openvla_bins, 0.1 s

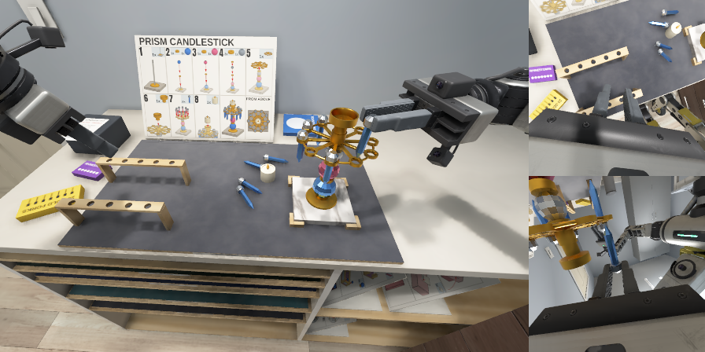R 153 -79 299, -98 17 -12, 20 68 -70, 18. L -275 -51 370, 24 41 88, 82 40 -41, 24. Base. Head 3 44. Camera 411, 0 -72 -69

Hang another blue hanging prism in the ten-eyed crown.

128 130 130 128 128 128 23 128 128 128 128 128 128 55 128 128 128 128 128
